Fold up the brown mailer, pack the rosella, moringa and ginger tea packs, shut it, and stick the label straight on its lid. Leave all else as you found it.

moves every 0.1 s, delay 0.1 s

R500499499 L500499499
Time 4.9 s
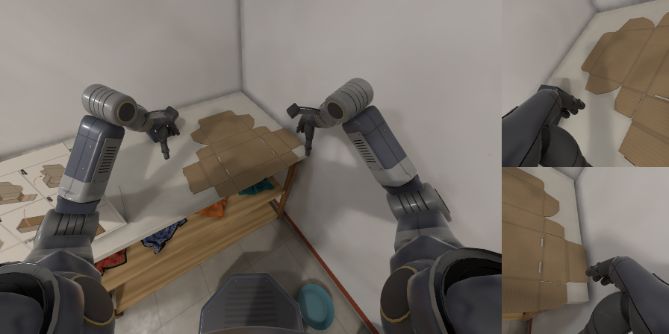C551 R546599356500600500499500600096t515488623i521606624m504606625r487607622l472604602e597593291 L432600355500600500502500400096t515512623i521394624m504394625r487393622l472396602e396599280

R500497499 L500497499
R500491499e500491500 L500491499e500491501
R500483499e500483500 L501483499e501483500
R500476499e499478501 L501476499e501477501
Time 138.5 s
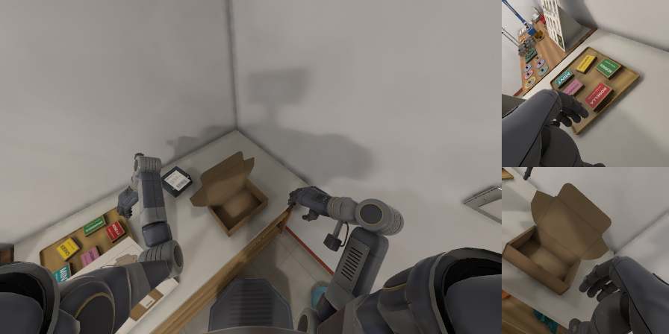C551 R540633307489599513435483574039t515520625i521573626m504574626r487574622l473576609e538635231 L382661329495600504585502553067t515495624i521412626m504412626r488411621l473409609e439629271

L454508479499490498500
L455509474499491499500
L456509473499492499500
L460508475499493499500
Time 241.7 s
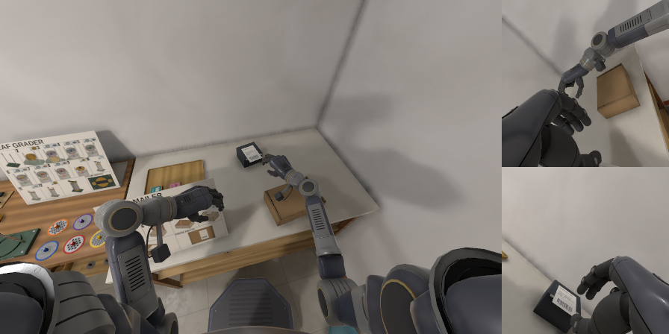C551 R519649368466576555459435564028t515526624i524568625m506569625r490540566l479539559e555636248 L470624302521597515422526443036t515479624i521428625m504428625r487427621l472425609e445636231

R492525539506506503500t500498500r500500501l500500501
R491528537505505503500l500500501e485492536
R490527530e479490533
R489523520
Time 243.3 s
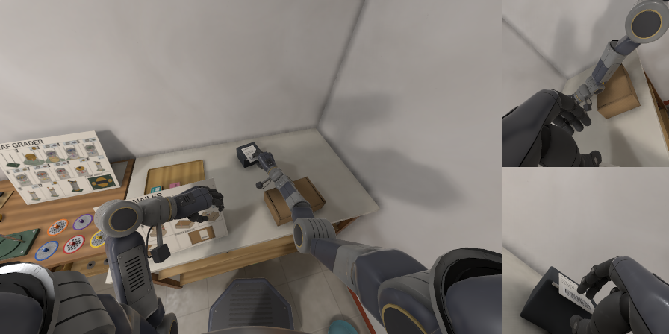C551 R509673401468568566470427561030t515525624i524569625m506570625r490540566l478539560e543623283 L470624302521597515422526443036t515479624i521428625m504428625r487427621l472425609e445636230

R496499506
R499499501
hold
hold
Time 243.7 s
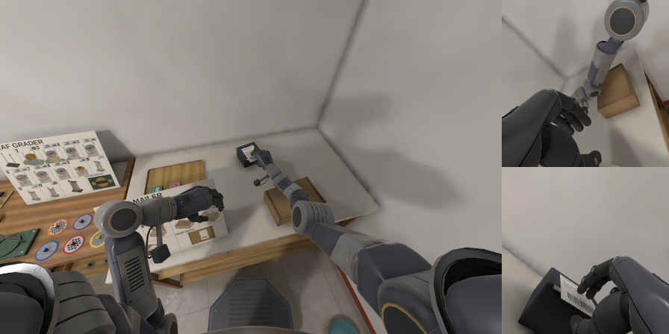C551 R507673404468568566470427561030t515525624i524569625m506570625r490540566l478539560e542615292 L470624302521597516422526443036t515479624i521428625m504428625r487427621l472425609e445636230

hold
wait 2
R501498498
hold
R501499498
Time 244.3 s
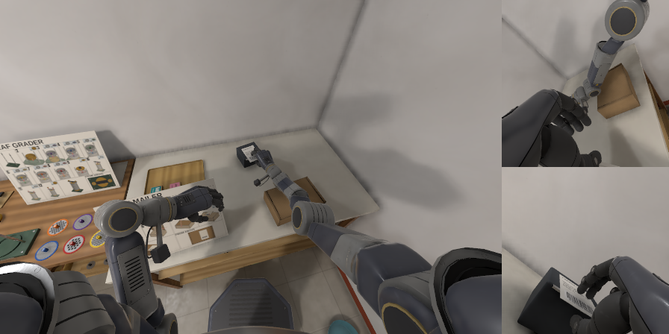C551 R507673404468568566470427561030t515525624i524569625m506570625r490540566l478539560e542615292 L470624302521597515422526443036t515479624i521428625m504428625r487427621l472425609e445636230

hold
hold
Rt500504500i500496500m500496500
hold
Rt500504500i500495500m500496500
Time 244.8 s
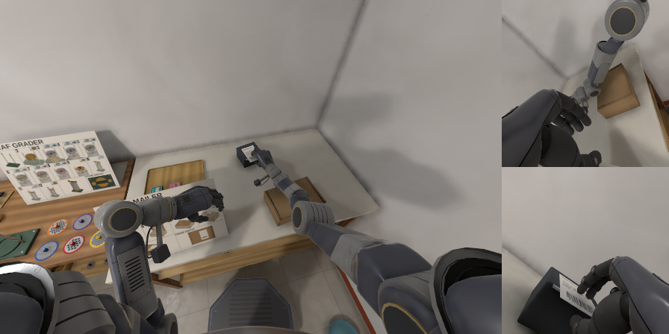C551 R507673404468568566470427561028t515525624i524568625m506569625r490540566l478539560e542615292 L470624302521597515422526443036t515479624i521428625m504428625r487427621l472425609e445636230

Rt500503500i500495500m500496500
Rt500503500i500496500m500496500
Rt500503500i500495500m500496500
Rt500503500i500495500m500496500
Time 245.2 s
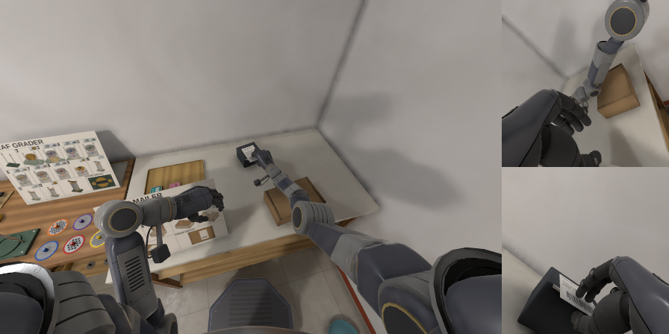C551 R507673404468568566470427561017t515530624i524562625m506563625r490540566l478539560e542615292 L470624302521597516422526443036t515479624i521428625m504428625r487427621l472425609e445636230

Rt500503500i500495500m500496500
Rt499503500i500495500m500496500
Rt499504500i500499500m500496500
Rm500496500
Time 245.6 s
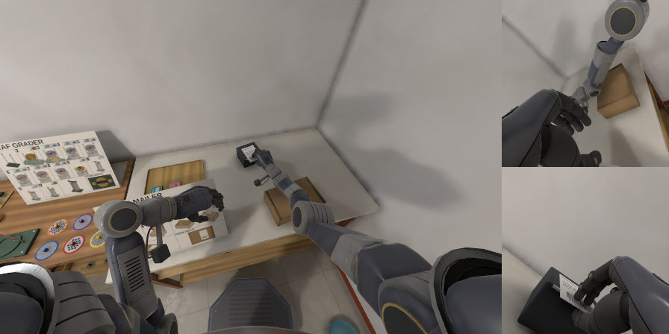C551 R507673404468568566470427561010t516533624i524557626m506558625r490540566l478539560e542615292 L470624302521597516422526443036t515479624i521428625m504428625r487427621l472425609e445636230

R500499499t500502499i499497499m500500499
Rt500507497i499494498m500497498r500500498l501500498
Rt501507498r500500497l501500497
Rr500500497
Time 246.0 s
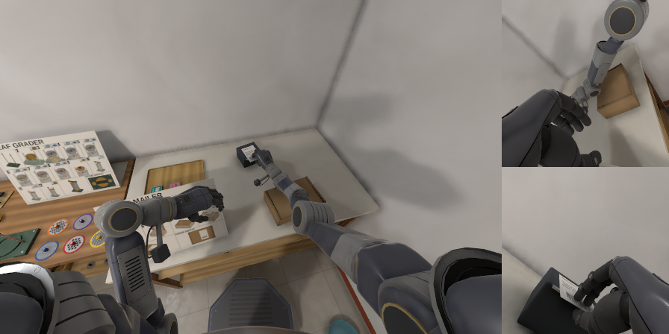C550 R507673404468568566470427561008t515534624i524556626m506557625r490540566l478539560e542615293 L470624302521597516422526443036t515479624i521428625m504428625r487427621l472425609e445636231

Rt500504499r500500497l500500498
R500500499l500501498
Rt500504499i499494498m500497499r500501498
Rt500506499r500501498l500501498
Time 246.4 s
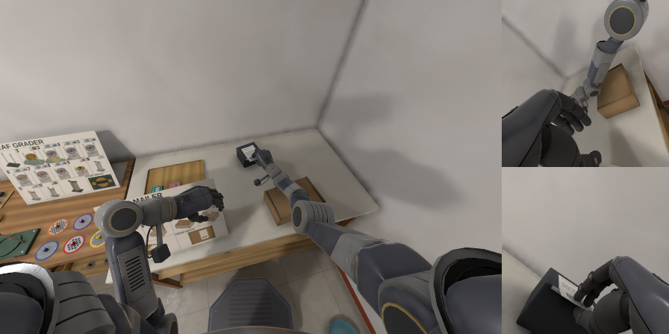C550 R507673404468568566470427561004t515536623i524555625m506556624r490540562l479539556e542615293 L470624302521597516422526443036t515479624i521428625m504428625r487427621l472425609e445636231

R500499498t500507498m500497499r500501498l500501498
Rt500508498i498493498m500496499r500501497l500501498
Rt501508497i498492497m500495498l500501498
Ri498491497r500501498
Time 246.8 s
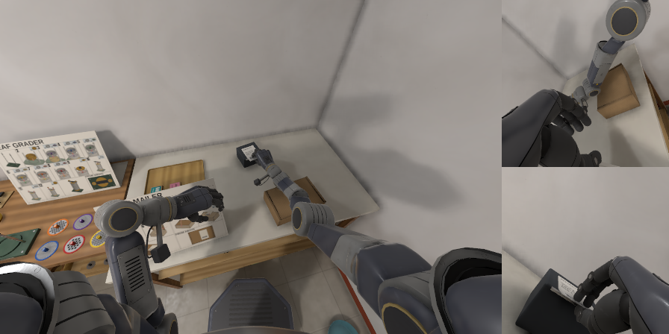C551 R507672404468568566470427561001t515539623i524555625m506555624r490541560l478541554e542616292 L470624302521597515422526443036t515479624i521428625m504428625r487427621l472425609e445636230

Rt501508498i498491497m499495498r500501498l500500498
R500502498
Rr499501498l500500499
R502498497500500500500
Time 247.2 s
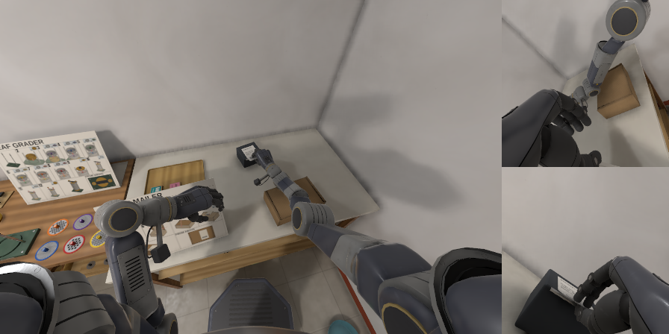C550 R507672404468568566470426561000t515539623i524554626m506555624r490542557l478541552e542615292 L470624302521597516422526443036t515479624i521428625m504428625r487427621l472425609e445636231

R503491494501500500500
R505483491502500501500t501508497i498489496m500495498
R506474486503500502500i498491497
R507467484503500502500t501508497
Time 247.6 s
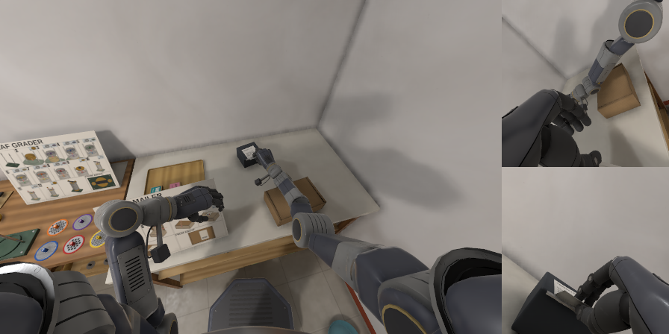C551 R508670403468567567471426560000t515541623i523552625m505553624r489543556l478542551e543622284 L470624302521597515422526443036t515479624i521428625m504428625r487427621l472425609e445636230

R508464482503500501500t501509497i498494498
R513465479504500501500e520516470
R518470473504500502500
R523478467504501503500
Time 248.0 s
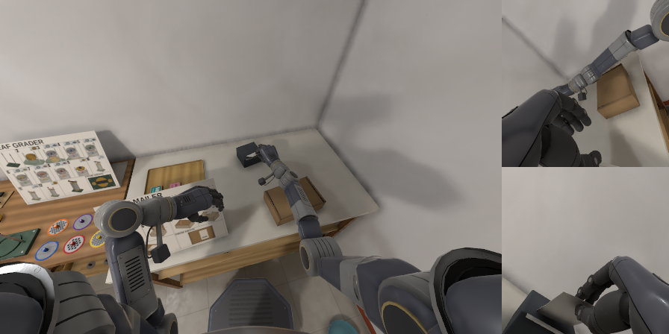C551 R512654395467563570472422556000t515540623i523550625m506553624r489543556l478542551e549631270 L470624302521597515422526443036t515479624i521428625m504428625r487427621l472425609e445636230

R529487463505501503500
R532493461505501502500
R533497461505502502500
R534498461505502502500
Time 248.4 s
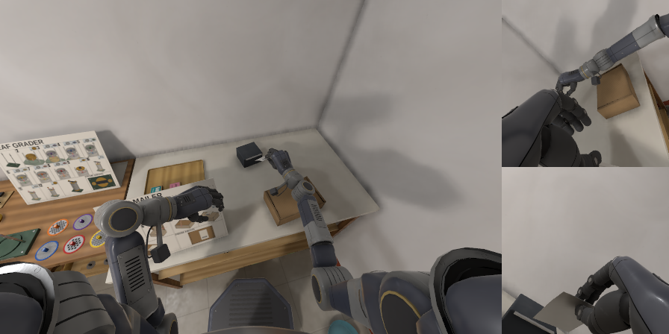C551 R524648380466557575476418552000t515540623i523550625m506553624r489543556l478542551e552636253 L470624302521597515422526443036t515479624i521428625m504428625r487427621l472425609e445636230

R534499461505502502500
R534499461505502502500
R534499461505502502500
R535500461505502502500
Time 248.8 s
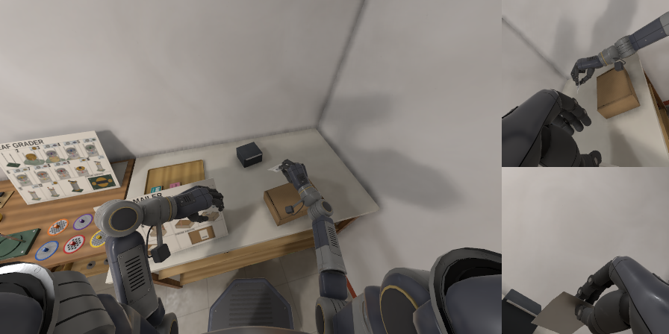C550 R538647363467551579480414547000t515540623i523550625m506553624r489543556l478542551e550637236 L470624302521597515422526443036t515479624i521428625m504428625r487427621l472425609e445636231

R535503461505502502500
R532506464504501502500i498493497m500496499
R527509470504501502500
R519509479503501501500
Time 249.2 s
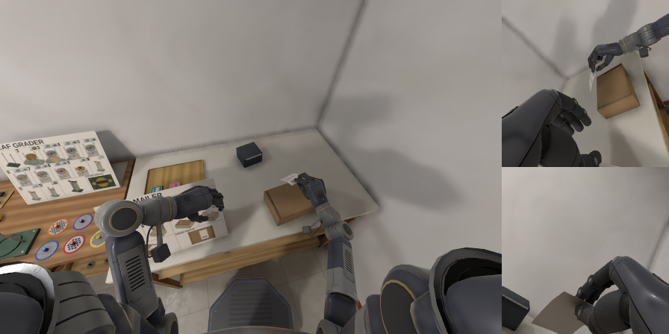C550 R550648348468545583483411542000t515540623i523550625m506553624r489543556l478542551e546635225 L470624302521597515422526443036t515479624i521428625m504428625r487427621l472425609e445636231

R509505490
hold
hold
hold
